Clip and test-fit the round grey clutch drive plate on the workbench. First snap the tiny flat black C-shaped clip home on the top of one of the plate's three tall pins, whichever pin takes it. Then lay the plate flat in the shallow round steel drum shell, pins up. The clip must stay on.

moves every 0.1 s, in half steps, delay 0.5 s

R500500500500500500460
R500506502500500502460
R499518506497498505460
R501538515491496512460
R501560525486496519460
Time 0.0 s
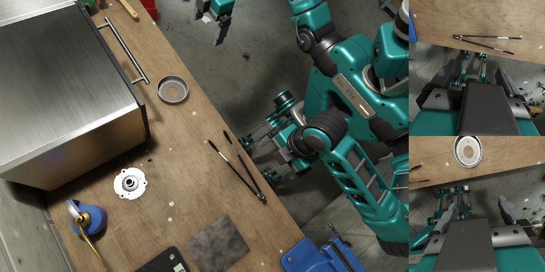C568 R524631379500600500445500584094e568591435 L571645287500600500445500584094e623613240

R500564520486496519460
R500554510488496516462
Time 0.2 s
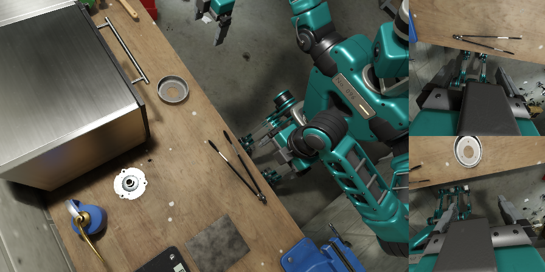C568 R524632379500600500445500584091e568591435 L571645287500600500445500584094e623613240

R499546504491496514500
R499544504491496514500
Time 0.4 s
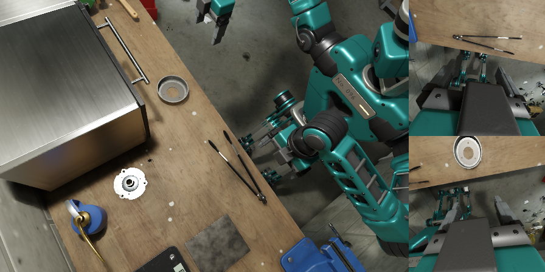C568 R523634380497600498444500583073e569593437 L571645287500600500445500584094e623613240

R498552491488494518500e473672484
R496568471485494523500e491664474
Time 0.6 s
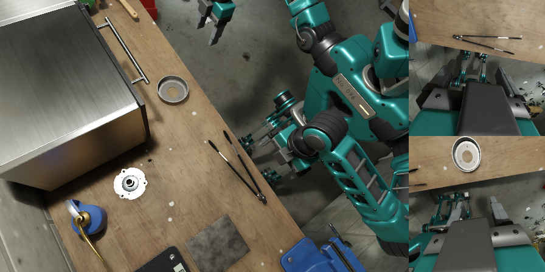C568 R524642382489599492443501582055e569603444 L571645287500600500445500584094e623613240

R498570453485494521500e509610479
R495552427489492514500e498520491
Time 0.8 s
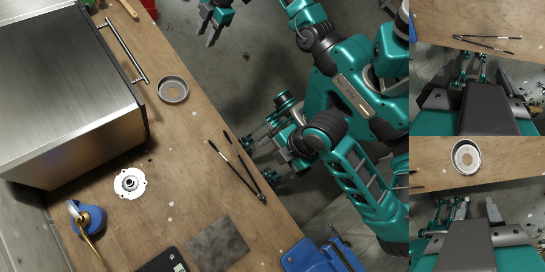C568 R523647383484598487442501581037e569614448 L571645287500600500445500584094e623613240

R495536417494492507500e479464493
R496522425497494503500e465472480
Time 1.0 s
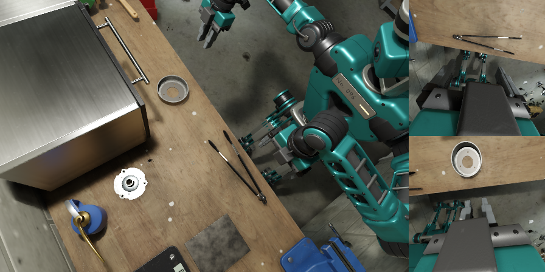C568 R523652383478596483440501580022e566631449 L571645287500600500445500584094e623613240

R495510436497496503500
R494508435
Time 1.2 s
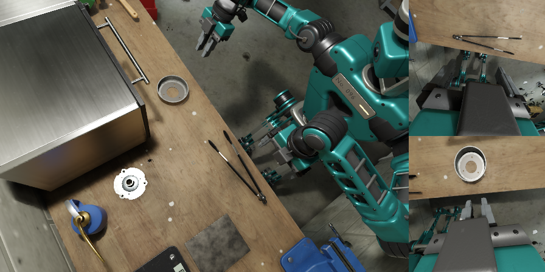C568 R523660379470592476438501579022e565649446 L571645287500600500445500584094e623613240

R493510419496496501500
R492512402495494503500e448540409
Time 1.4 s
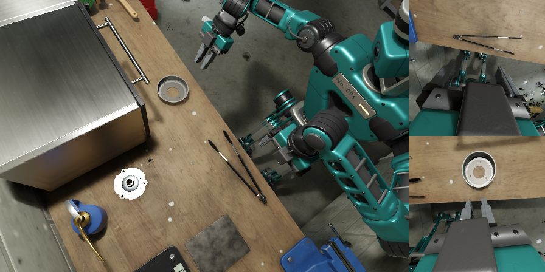C568 R523665370467590472435500576022e565653445 L571645287500600500445500584094e623613240

R494514394497494503500e452526410
R494514394497494503500
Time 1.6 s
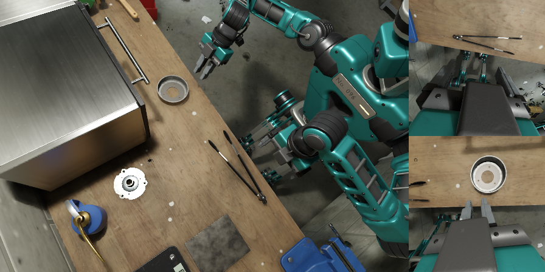C568 R522667363466590471434500575022e562650443 L571645287500600500445500584094e623613240

R492514394495494505500
R492514394495496505500
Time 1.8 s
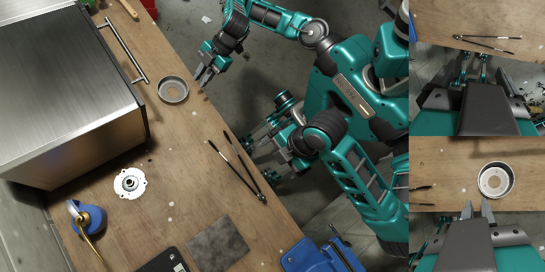C568 R522668355466589470433500575022e556654436 L571645287500600500445500584094e623613240

R492514394495496503500
R492514396495494503500
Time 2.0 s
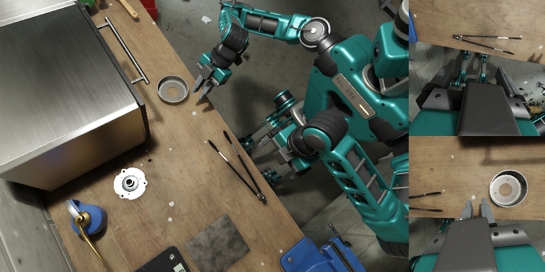C568 R521669344466588468432500573022e551658426 L571645287500600500445500584094e623613240

R493516400497494505500
R493518408497494505500e500512426
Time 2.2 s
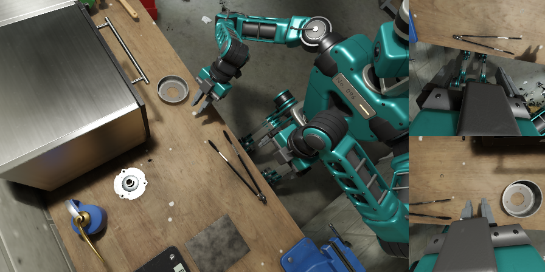C568 R521670335466588467430500572022e546661416 L571645287500600500445500584094e623613240

R496526425495496503500
R496536444
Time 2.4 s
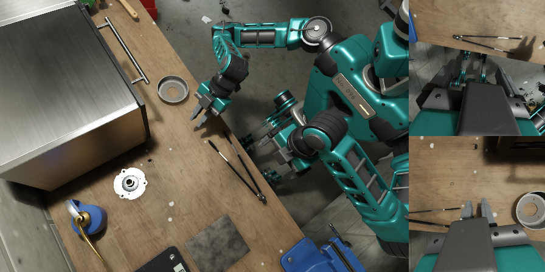C568 R520672320465586464429500570022e544663405 L571645287500600500445500584094e623613240

R495544466
R498546483
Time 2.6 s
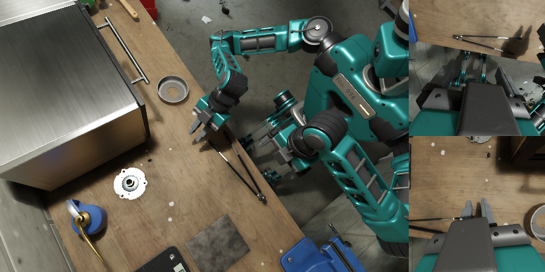C568 R520674309465586462427500568022e542664396 L571645287500600500445500584094e623613240

R499536494500498500500
R498522500
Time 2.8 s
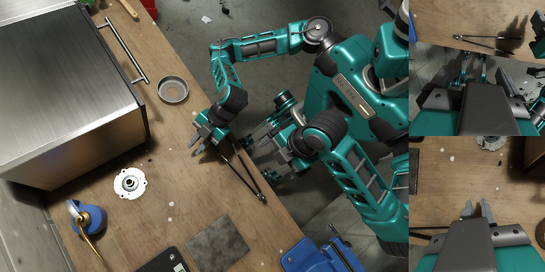C568 R520676299464584460426499567022e542664387 L571645287500600500445500584094e623613240

R498512502
R500508502
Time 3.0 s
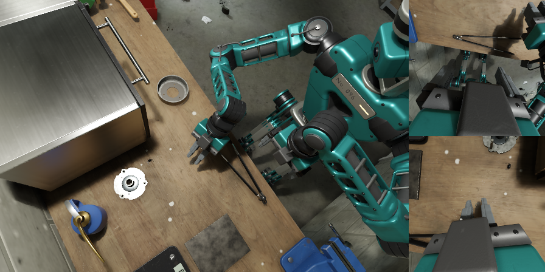C568 R519680293464584460425500567022e543666382 L571645287500600500445500584094e623613240

hold
R500500500
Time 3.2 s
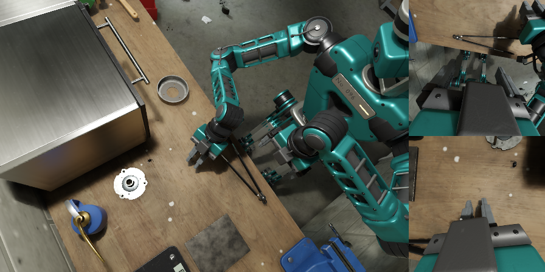C568 R519685292464584460425500567022e544668382 L571645287500600500445500584094e623613240

hold
hold
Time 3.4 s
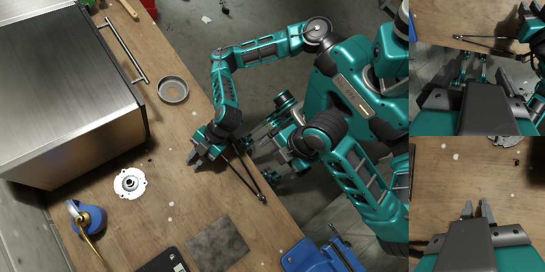C568 R519687292464584459425500566022e545669382 L571645287500600500445500584094e623613240

hold
hold
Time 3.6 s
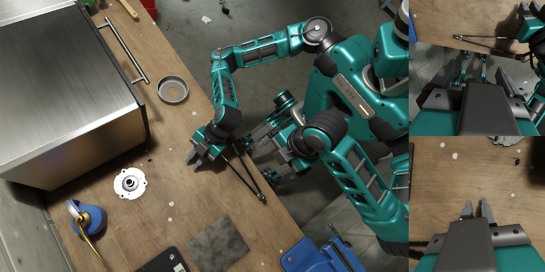C568 R519688292464584459425500566022e545669382 L571645287500600500445500584094e623613240

hold
R500506500
R500512500
R500512502
R500508500
R500506500
hold
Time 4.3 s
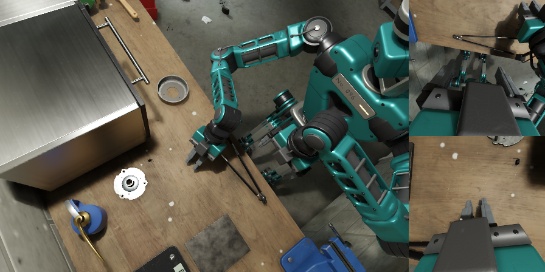C568 R519688292464584459425500566022e545669382 L571645287500600500445500584094e623613240

hold
hold
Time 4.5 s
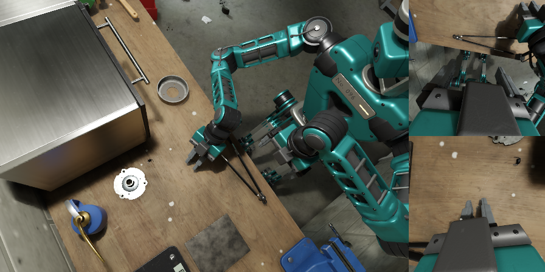C568 R519689292464584459425500566022e545669383 L571645287500600500445500584094e623613240

hold
R500504500500500500492
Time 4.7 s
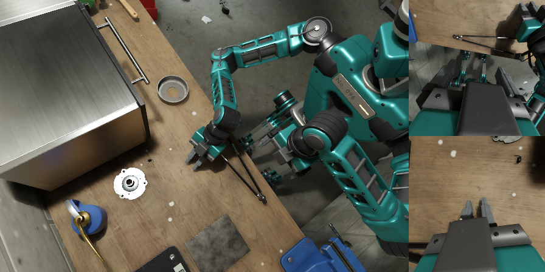C568 R519690292464584459425500566022e545670383 L571645287500600500445500584094e623613240

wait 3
R498504500500500498494
hold
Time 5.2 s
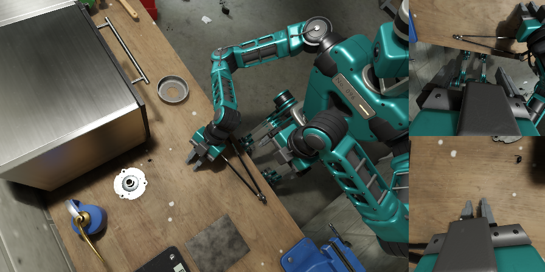C568 R519690292464584459425500566022e545670383 L571645287500600500445500584094e623613240

R500504500500500500495
hold
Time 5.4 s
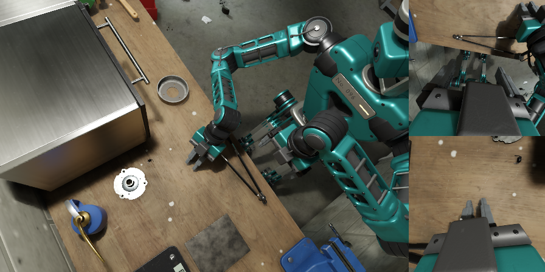C568 R519690292464584459425500566016e545670383 L571645287500600500445500584094e623613240

R500504500500500500495
hold
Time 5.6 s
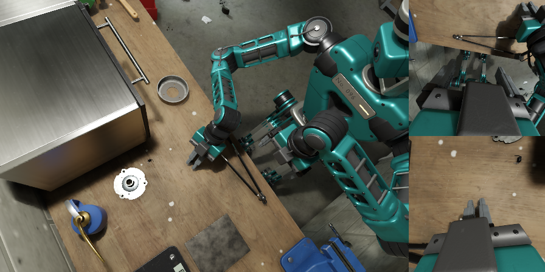C568 R519690292464584459425500566012e545670383 L571645287500600500445500584094e623613240

hold
R494492499
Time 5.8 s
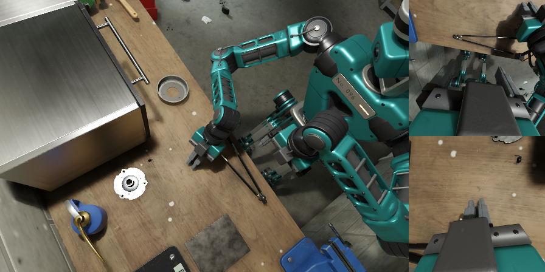C568 R519690292464584459425500566011e545670383 L571645287500600500445500584094e623613240

R489476496e497492485
R474450488
R459438481500502500500
R433450471500512500500
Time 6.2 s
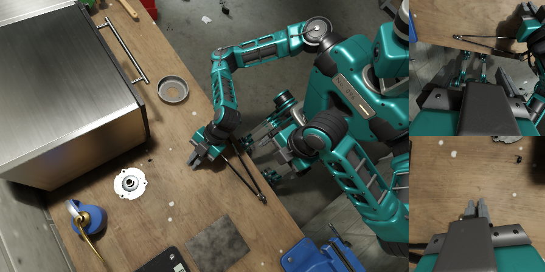C568 R519690292464584459425500566011e545670383 L571645287500600500445500584094e623613240

R412474463500520500500
R403492457500522500500
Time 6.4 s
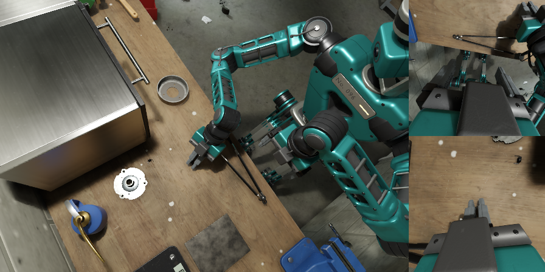C568 R519689292464584459425500566011e545670383 L571645287500600500445500584094e623613240

R401498458500522502500e500446433
R410498462500520502500
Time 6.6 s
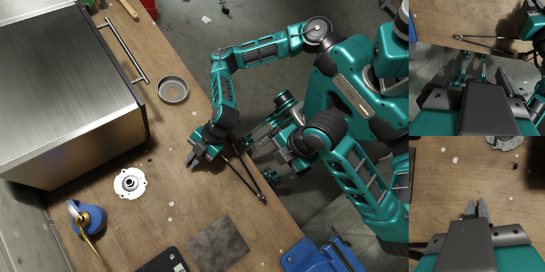C568 R516684291464584459425500566011e544667380 L571645287500600500445500584094e623613240

R423498469500518502500
R446504476500512502500
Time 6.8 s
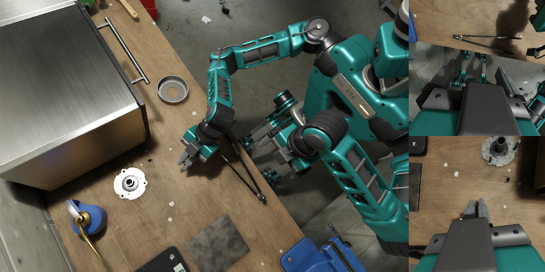C568 R509678288463584461427500569011e543662375 L571645287500600500445500584094e623613240

R464508486499508504500e512472466
R479512493e505484485
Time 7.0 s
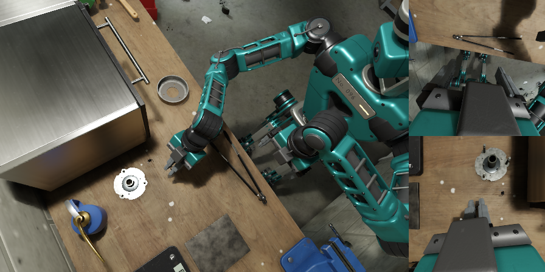C568 R499677283460585464433501575011e542657368 L571645287500600500445500584094e623613240

R491514496
R498512498
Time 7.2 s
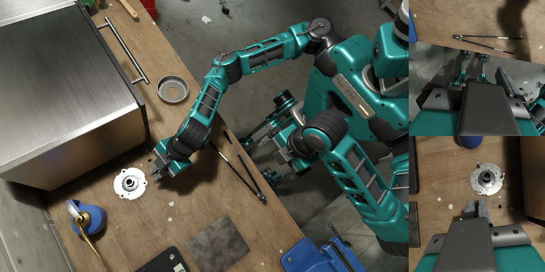C568 R491677279458584467438500578011e543651360 L571645287500600500445500584094e623613240

R500508500
hold
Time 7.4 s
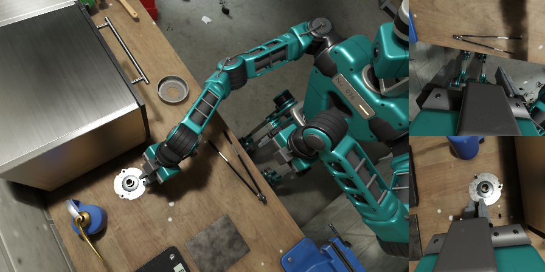C568 R482678275456585470443500582011e545646353 L571645287500600500445500584094e623613240

hold
hold
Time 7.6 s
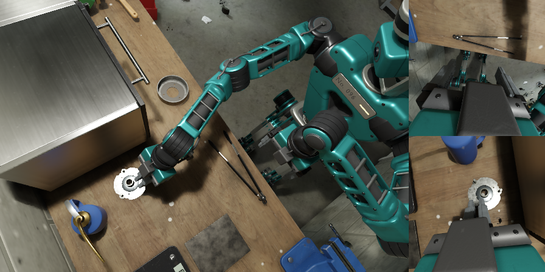C568 R480679275454584470445500583011e546644351 L571645287500600500445500584094e623613240

hold
hold
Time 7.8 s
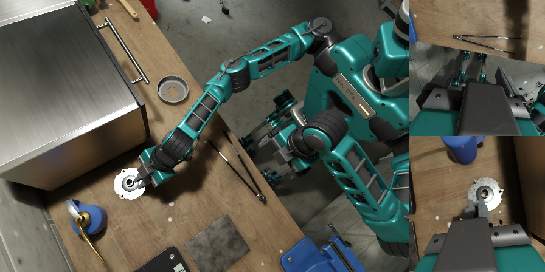C568 R480680274454584470445500583011e546644351 L571645287500600500445500584094e623613240

hold
hold
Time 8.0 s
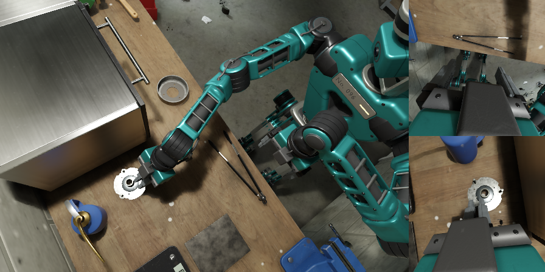C568 R480681274454584470445500583011e546644351 L571645287500600500445500584094e623613240

R500502500
R502506500
R502506502
R500506502
R500504500
R500504498
R500504500
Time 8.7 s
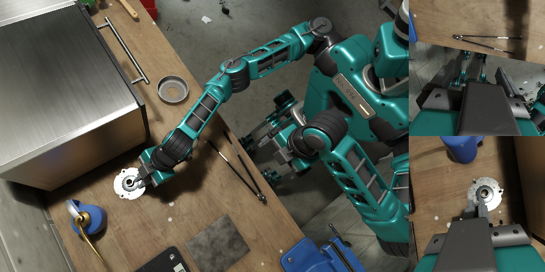C568 R480681274454584470445500583011e546645351 L571645287500600500445500584094e623613240

R500504500
R500502500
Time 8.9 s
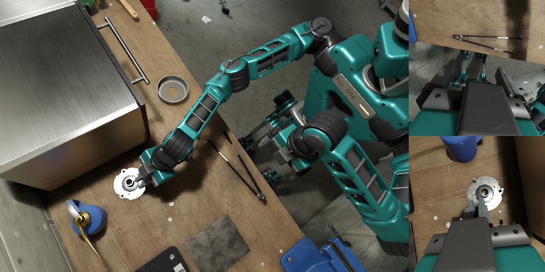C568 R480682275454584470445500583011e546645352 L571645287500600500445500584094e623613240

hold
hold
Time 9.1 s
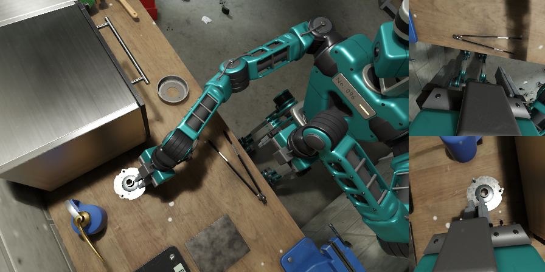C568 R480682275454584470445500583011e546645352 L571645287500600500445500584094e623613240

R500502500
hold
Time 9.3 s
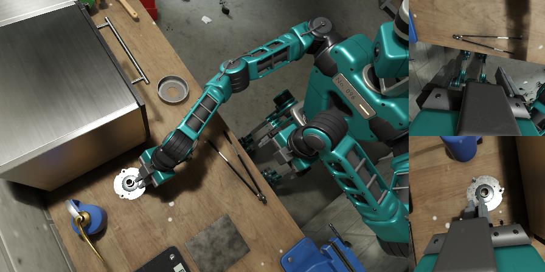C568 R480683275454584470445500583011e546646352 L571645287500600500445500584094e623613240

R500504500
R500504500
hold
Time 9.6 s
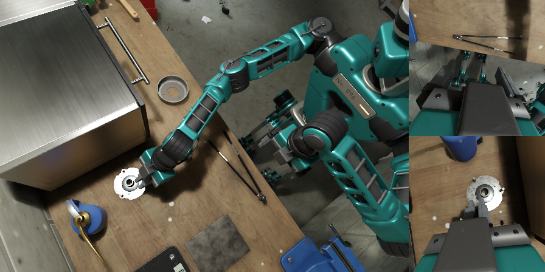C568 R480683275454584470445500583011e546646352 L571645287500600500445500584094e623613240

R500504500500502498500
R500502500
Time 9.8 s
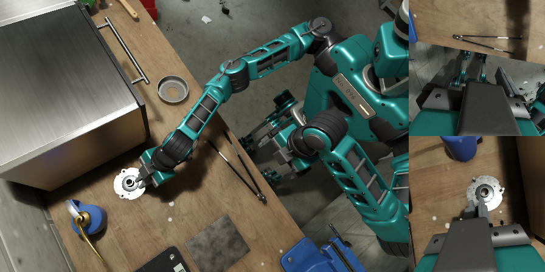C568 R480683275454584470445500583011e546646352 L571645287500600500445500584094e623613240

R500500500
R500498500
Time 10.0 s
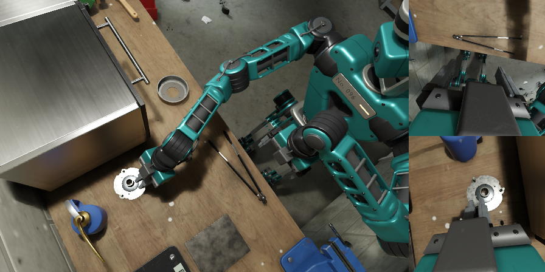C568 R480683275454584470445500583011e546646352 L571645287500600500445500584094e623613240

R500496500
hold
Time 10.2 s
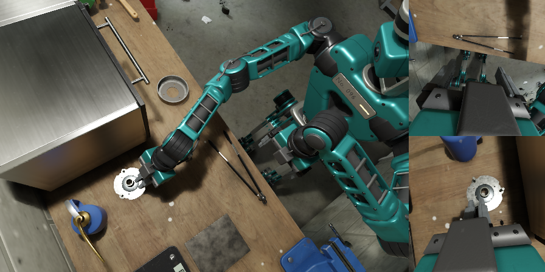C568 R480683275454584470445500583011e546646352 L571645287500600500445500584094e623613240

hold
hold
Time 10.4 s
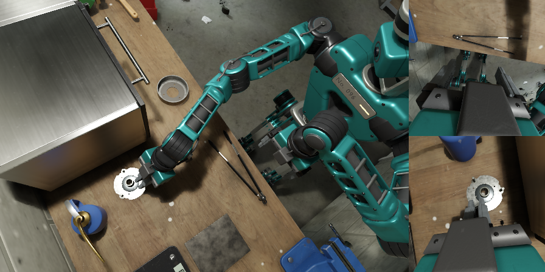C568 R480683275454584470445500584011e546646351 L571645287500600500445500584094e623613240

hold
hold
R500500500
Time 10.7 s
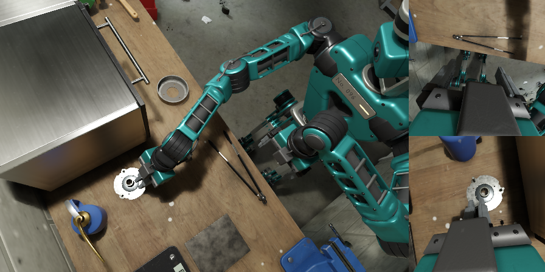C568 R480683275455584470445500584011e546645351 L571645287500600500445500584094e623613240

R500502500500500500514
R500504500500500500511
R500502500
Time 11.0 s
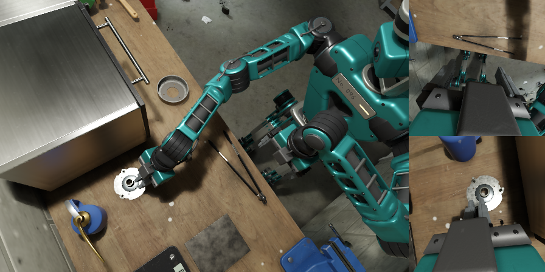C568 R480683275455584470445500584011e546645351 L571645287500600500445500584094e623613240

hold
hold
hold
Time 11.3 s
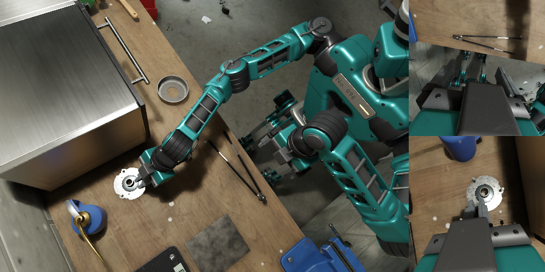C568 R480682275455584470445500584011e546645351 L571645287500600500445500584094e623613240

R500490500497500503513
R496482501496504507500
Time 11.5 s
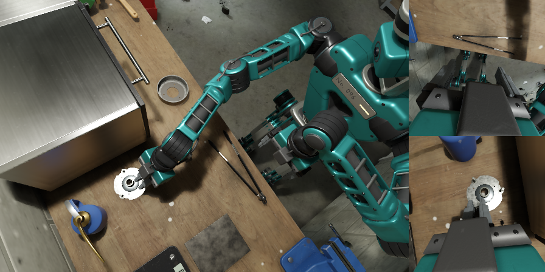C568 R480683275455584470445500584019e546645351 L571645287500600500445500584094e623613240

R477482501493508513500
R461488500490508516500
R457494501491508514500
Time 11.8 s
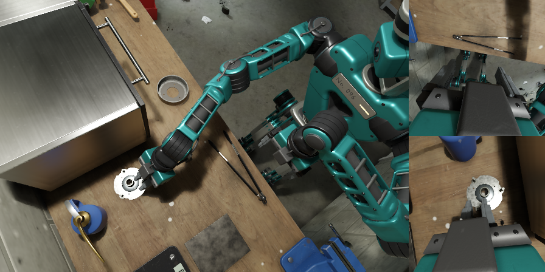C568 R480683275455584470445500584022e546645351 L571645287500600500445500584094e623613240

R461500502494508511500
R474502498496504509500e501490494
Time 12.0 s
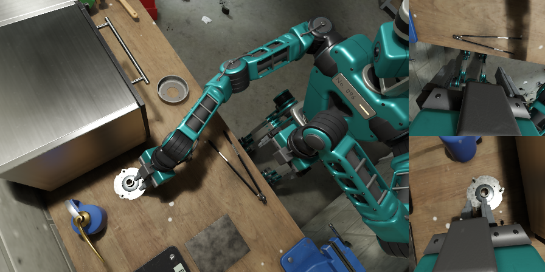C568 R480682275454583470445500584022e546646352 L571645287500600500445500584094e623613240

R488502497497502505500
R496502501
